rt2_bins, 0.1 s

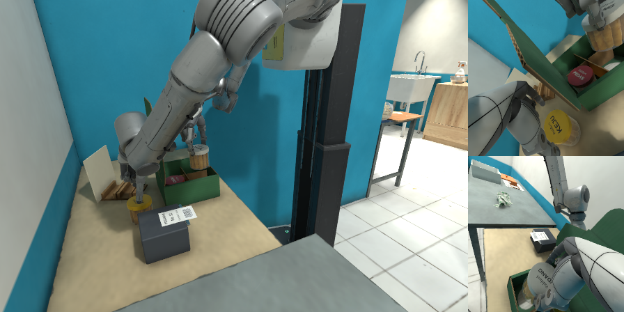R 416 121 176, -15 8 -99, 59 81 -2, 42, tips 12 10 134, 16 89 135, 7 48 68, -11 47 60. L 606 234 103, 12 2 -99, -30 96 -1, 58, tips 10 0 134, 16 -102 135, 7 -47 81, -11 -44 71. Base. Camera 454 916 467, -18 -91 -38, -98 21 -2

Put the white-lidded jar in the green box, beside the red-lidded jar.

0 128 128 128 128 128 128 187 128 128 128 128 128 128 128 128 128 128 128 128 128 128 128 128 128 128 112 128 128 128 128 128 128 128 128 128 128 128 128 128 128 128
